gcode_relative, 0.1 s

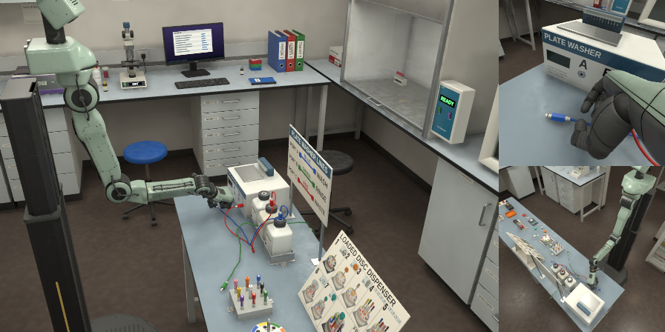R 596 140 29, -7 40 -91, 99 17 0, 5, tips 23 39 129, 24 74 130, 7 52 89, -13 48 80. Base. Camera 175 -1668 1208, 27 85 -46, 95 -30 1

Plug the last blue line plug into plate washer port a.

G91 G1 X-0.7 Y0.1 Z0.0 A0.0 B0.0 C0.0 S4.6
